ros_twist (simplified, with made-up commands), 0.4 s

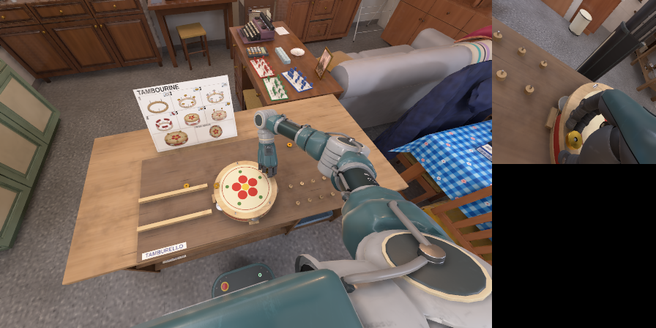R 485 -227 78, -1 0 -100, -99 17 1, 29, tips 15 24 124, 23 68 125, 7 67 125, -10 40 66, -21 39 60. Base. Camera 119 -22 763, 52 -14 -84, -27 -96 0

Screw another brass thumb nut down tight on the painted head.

twist: {linear: {x: -0.007, y: 0.016, z: -0.002}, angular: {x: 0.00, y: 0.00, z: 0.00}}
gripper: {position: 0.024}
thumb: {thumb_x: 0.000, thumb_y: 0.000, thumb_z: 0.000}
index: {index_x: 0.000, index_y: 0.000, index_z: 0.000}
middle: {middle_x: -0.001, middle_y: 0.001, middle_z: 0.000}
ring: {ring_x: 0.000, ring_y: 0.000, ring_z: 0.000}
little: {little_x: 0.000, little_y: 0.000, little_z: 0.000}
cmd_vel: {linear: {x: 0.000, y: 0.000}, angular: {z: 0.000}}
